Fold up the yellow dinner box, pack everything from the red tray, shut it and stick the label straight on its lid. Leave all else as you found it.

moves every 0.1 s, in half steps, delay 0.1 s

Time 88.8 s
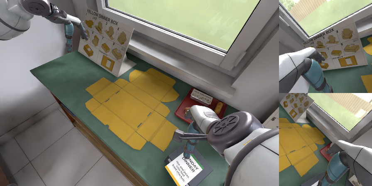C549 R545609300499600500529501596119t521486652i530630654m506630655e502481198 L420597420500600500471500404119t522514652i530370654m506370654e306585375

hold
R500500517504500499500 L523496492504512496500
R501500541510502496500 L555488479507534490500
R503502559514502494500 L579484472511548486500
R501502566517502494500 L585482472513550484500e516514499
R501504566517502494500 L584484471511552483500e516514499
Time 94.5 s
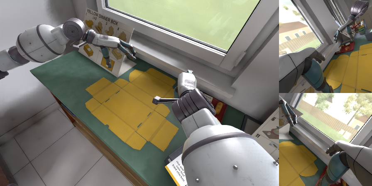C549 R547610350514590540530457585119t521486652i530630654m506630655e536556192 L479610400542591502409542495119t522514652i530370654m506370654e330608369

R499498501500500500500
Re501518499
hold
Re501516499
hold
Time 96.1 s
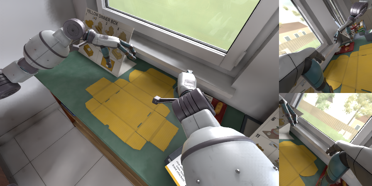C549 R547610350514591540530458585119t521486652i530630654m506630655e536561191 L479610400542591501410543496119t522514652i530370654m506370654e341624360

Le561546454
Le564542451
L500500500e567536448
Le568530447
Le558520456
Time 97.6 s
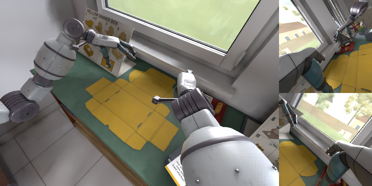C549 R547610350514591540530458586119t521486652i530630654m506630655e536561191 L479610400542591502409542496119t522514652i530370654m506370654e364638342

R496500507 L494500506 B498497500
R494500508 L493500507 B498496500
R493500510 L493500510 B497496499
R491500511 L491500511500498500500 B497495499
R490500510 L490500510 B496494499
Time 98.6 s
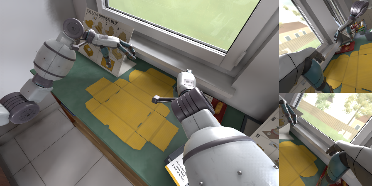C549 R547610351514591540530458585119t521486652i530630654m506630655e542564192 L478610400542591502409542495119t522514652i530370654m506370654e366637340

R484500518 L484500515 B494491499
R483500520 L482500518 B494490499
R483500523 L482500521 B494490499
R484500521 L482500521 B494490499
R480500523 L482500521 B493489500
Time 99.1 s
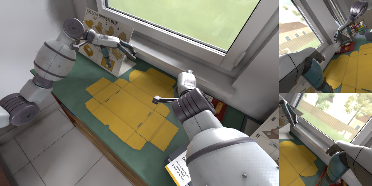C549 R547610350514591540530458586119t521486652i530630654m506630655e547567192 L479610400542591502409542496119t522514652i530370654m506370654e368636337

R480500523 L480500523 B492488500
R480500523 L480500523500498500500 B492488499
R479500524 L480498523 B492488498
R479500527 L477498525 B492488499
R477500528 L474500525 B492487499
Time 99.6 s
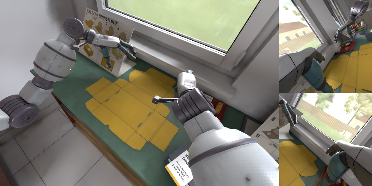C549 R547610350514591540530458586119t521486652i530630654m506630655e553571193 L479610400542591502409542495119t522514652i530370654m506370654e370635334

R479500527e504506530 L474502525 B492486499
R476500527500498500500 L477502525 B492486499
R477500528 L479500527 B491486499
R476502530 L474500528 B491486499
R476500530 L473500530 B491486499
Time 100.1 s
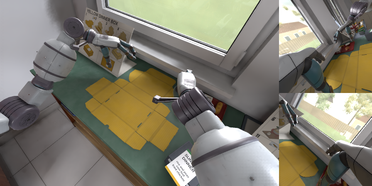C549 R547610351514591540530458586119t521486652i530630654m506630655e559572194 L479610400542591502409542496119t522514652i530370654m506370654e372633331

R474498528 L473498530500498500500 B491485499
R474500528 L474500528 B490485499
R474500531 L474500525 B490485499
R474500531 L473500527 B490485499
R472500531 L472500531 B490485499
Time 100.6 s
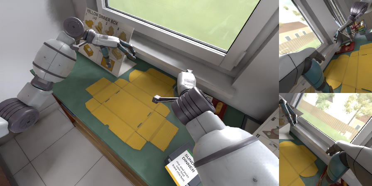C549 R547610351514591540530458586119t521486652i530630654m506630655e566577196 L479610400542591502409542495119t522514652i530370654m506370654e375630325

R474500531 L473500532e494492508 B490485499
R474500531500498500500e498506538 L474500528e494492508 B490485498
R474500531 L474498528 B491484498
R474500531 L473498530500498500500 B491484499
R472502531 L472500531 B490484499
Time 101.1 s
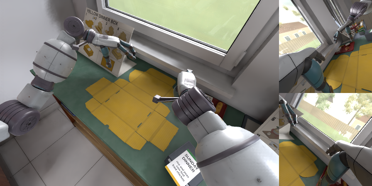C549 R547610351514591540530458586119t521486652i530630654m506630655e570579197 L479610400542591502410542496119t522514652i530370654m506370654e379628322

R472502531 L472504531 B490485499
R473498530 L472498528 B490485499
R476498530 L474498528 B490485499
R474500531 L474500528 B490485499
R476500530 L474500528501498501500 B491485499
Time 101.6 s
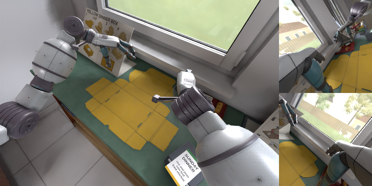C549 R547610351514591540530458586119t521486652i530630654m506630655e575582200 L479610401542591502410542495119t522514652i530370654m506370654e383624318

R473500530501498499500 L473500530 B491485499
R474500531 L473500530 B491486498
R477502528e491500537 L476500527 B491486498
R476500527e491500534 L476500524 B491486499
R476498527 L474500525 B491486499
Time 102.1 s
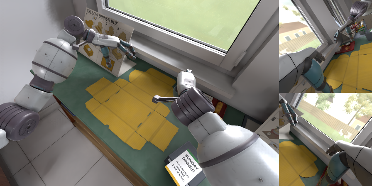C549 R547610351514590540530457586119t521486652i530630654m506630655e580584202 L479610401542591502409542495119t522514652i530370654m506370654e387620313

R476502527 L476500527 B491487499
R479500527 L476500527500498500500 B492487499
R479500527500498500500 L477500525 B492487499
R479500524 L479500524 B492487499
R480500523 L482500521 B492488499
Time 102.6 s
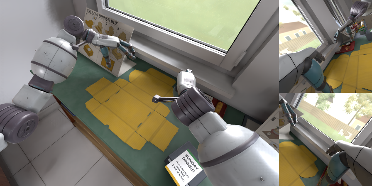C549 R547610351514591540529458586119t521486652i530630654m506630655e582587203 L479610401542591502409542495119t522514652i530370654m506370654e390615309

R480500523 L480498520 B493489499
R480500523 L479500521 B493489499
R480500523 L480502523 B494490499
R483500520 L483500520 B494490500
R484500518e493498521 L484498518 B494490500
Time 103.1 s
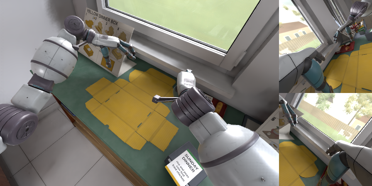C549 R547610351514591540529458586119t521486652i530630654m506630655e584588204 L479610401542591502409542495119t522514652i530370654m506370654e393612307

R484500518e493496521 L483500517500498500500 B494491499
R486498517 L484500515 B494492499
R486500517 L487500516 B495492499
R487500516 L487500516 B495492500
R490500513 L489500514 B496493500
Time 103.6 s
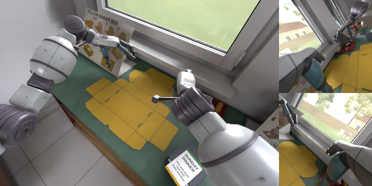C549 R547610351514591540529458586119t521486652i530630654m506630655e585588205 L479610401542591502409542495119t522514652i530370654m506370654e396607304

R490500513 L489500511 B496494499
R489498511 L489500511 B497495499
R490500510 L490500510 B497495500
R493500510 L491498508 B497495500
R494502508 L493500507 B497496500
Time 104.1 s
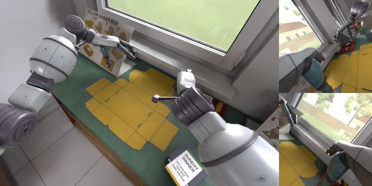C549 R547610352514591540530458586119t521486652i530630654m506630655e586589206 L478610401542591502409542495119t522514652i530370654m506370654e397605302

R496500504500498500500 L496500504 B498497499
R494500503 L496500504 B499498500
R496500504 L496500504 B499498500
hold
L499500501
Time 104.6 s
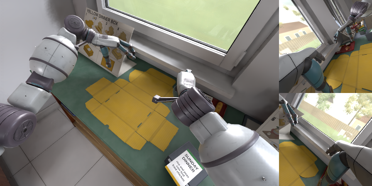C549 R547610351514591540529458586119t521486652i530630654m506630655e586589205 L478610401542591502409542495119t522514652i530370654m506370654e398603302

R500500500
hold
hold
hold
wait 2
Re506474500
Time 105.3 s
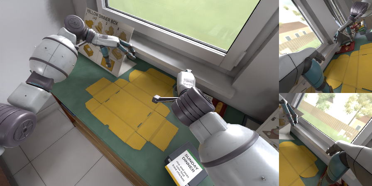C549 R547610351514591540529458586119t521486652i530630654m506630655e586589205 L478610401542591502409542495119t522514652i530370654m506370654e398603302

Re510454499
Re510448499
R500498500e508450497
Re506450500
Re504452501
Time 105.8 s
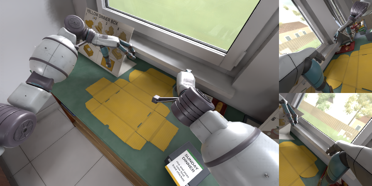C549 R547610351514591540529458586119t521486652i530630654m506630655e588579205 L478610401542591502409542495119t522514652i530370654m506370654e398603302

Re504454499
Re503454500
hold
hold
hold
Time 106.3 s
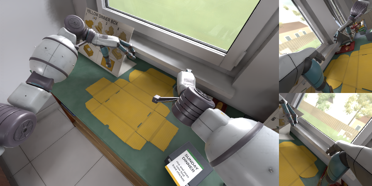C549 R547610351513591540529458586119t521486652i530630654m506630655e589569206 L478610401542591502409542495119t522514652i530370654m506370654e398603302

hold
R500538497e499512501 L503540500
R500576494e500530497 L506578500
R503592494e499538499 L506594503
R508582497500502500500e497538500 L501578507
R507562499e497528500 L500560506
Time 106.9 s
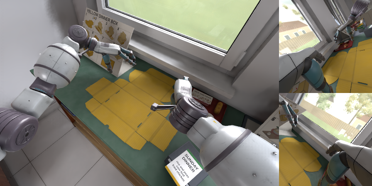C549 R547622350513591540529458586119t521486652i530630654m506630654e589573205 L479623401542591502409542495119t522514652i530370654m506370654e398608300

R504548499 L499546504
R501532499 L500534503
R501526499 L499528501
R501520501 L500522500
R500518500 L500516500
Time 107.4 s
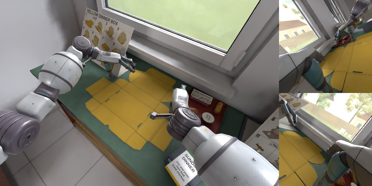C549 R548634350514591540530458586119t521486652i530630654m506630654e588579205 L479635402542591502409542495119t522514652i530370654m506370654e399610299

L500510500
R501518501 L501510501
hold
Rt502497499
R500516500 L501508499
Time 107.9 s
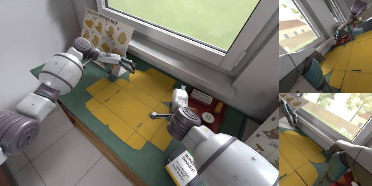C549 R548634350513591538530459586119t520488652i530630654m506630654e588579206 L479636402541591502409542495119t521513652i530370654m506370654e399610299

R489512500t502497499 L503506486t501501500
R473508496t502496499 L500504472t501502500
R459506481t504495499e500510497 L485504459
R452504466t505495499e503508492 L466504455t502501500
R448504456t505495499e506510486 L454502450
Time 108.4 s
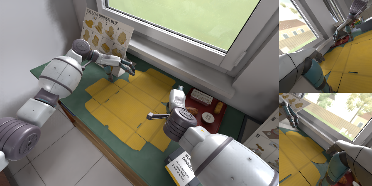C549 R544634349513591539530459586119t519488652i530630654m506630654e588579206 L478636397541591503409541495119t520514651i530370654m506370654e396619296

R448506453t504496499e506512486 L452502449
R451506453e504508490 L454504450t502501500
R451506453501500499500e503506492 L452504452
R449506452e501508493 L452504452
R448506453t502497499e500508497 L452504452
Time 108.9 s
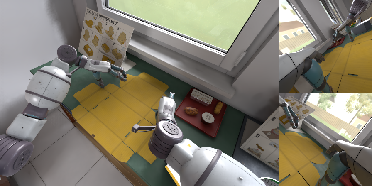C549 R531634337514591540529458586119t522486652i530630654m506630654e589581203 L466635384541591503409542495119t521513652i530370654m506370654e385635287

R445506459e496510507 L448506459
R441506469e491512517 L445504470t502502499
R438506483e484512530 L439504484
R436506496t502497499e477514540 L439506496t502503499
R439506504e476512544 L442506504t501504499
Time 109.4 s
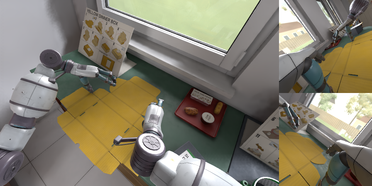C549 R515634327513591540529458586119t521485651i530630654m506630654e586583208 L451635375542591503409542495119t523512652i530370654m506370654e373643280

R443506508e474512545 L446506508t500505499
R448506510t503499500e474512542 L449506508
R453502510501502501500t504500500e476510538 L450502510t499505498
R479482510503502508500e493498513 L466482506496498496500
R508460509503504520500t504501500e511488483 L483462497489492494500t498503499
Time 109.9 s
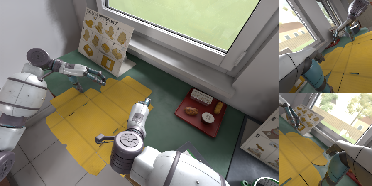C549 R502634329513591539530459586119t522484651i530630654m506630654e581584217 L438635376542591502409542495119t523515651i530370654m506370654e367642280

R530454507501508535500t501501500e524492459 L493464470479482490500t499499500
R534468506501508547500t498501501e528498449 L493486445470474487500t499497501
R532482510500508554500 L490508433465470484500
R531486511501510555500 L490512433462470484500
R530488510501510555500 L490512431460470483500
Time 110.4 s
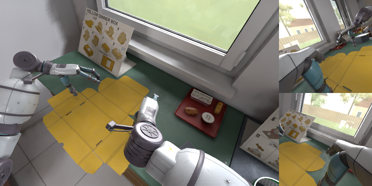C549 R508626332482590540548473583119t522485652i530630654m506630654e587585205 L436630365552585491418547467119t521514651i530370654m506370654e364654269

R530492510501510555500e520514449 L492512429462470481500
R530492510501510555500e517512452 L492512429463470483500
R530494510501510555500e514516455 L492514429463472483500
R528494509501510555500e511518458 L492514429462472484500
R527496507501510555500e510520459 L492514429462472484500
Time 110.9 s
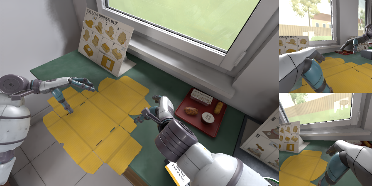C549 R513622334448574543562498579119t522486652i530630654m506630654e591588195 L434632348566573482437541435119t521514652i530370654m506370654e364667251

R527496510501510555500e507518465 L492512429463470483500e503546407
R525498509501510555500e506520469 L493512428463470483500e479540405
R523498509501510552500e504520473 L492512429465472484500e479532408
R521496507501508547500 L492512438468476487500e478524415
R514498506501506533500 L496508459479484490500e473510442
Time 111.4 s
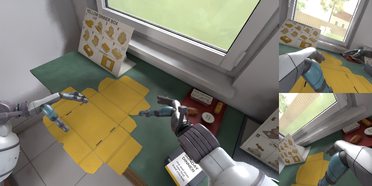C549 R519620337421538549561531573119t522486652i530630654m506630654e593593186 L432635328582554481466520408119t521514652i530370654m506370654e362679222

R507500504501504516500 L500504480489494494500e469500474
L500502494e480498494
hold
hold
hold
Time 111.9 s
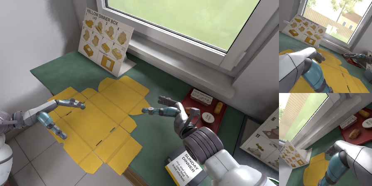C549 R520619338419529551559537572119t522486652i530630654m506630654e593594185 L432635324585549481471514405119t521514652i530370654m506370654e357679219

hold
hold
R500500500
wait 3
R499500501 L499500501
R494500503 L494500503 B499498499
R490500507500498500500 L490500504500498500500 B499497499
R487500510 L489500506 B498495498
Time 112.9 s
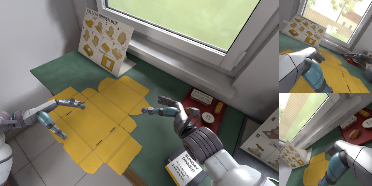C549 R520619338419529551558537572119t522486652i530630654m506630654e593594185 L432635324585549481471514405119t521514652i530370654m506370654e357679219

R484500513 L486500508 B498494497
R480500514 L480500511 B497492497
R476500515500498500500 L476500513500498500500 B496491497
R472500520 L473500513 B496490496
R470500521500498500500 L470500515 B496489495
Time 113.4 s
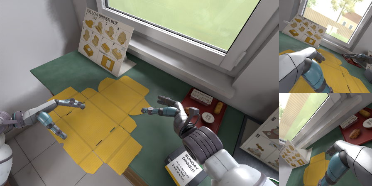C549 R520619338419529551558537572119t522486652i530630654m506630654e594596186 L432635324585549481471514405119t521514652i530370654m506370654e359678218

R466500525 L467500518500498500500 B495487495
R465500527500498500500e486508534 L466500520 B495486495
R462498527e484506538 L465498518500496500500 B494486494
R460498528500498500500e483506540 L460498520 B494486493
R456502530500498500500e479512541 L459500521 B494485493
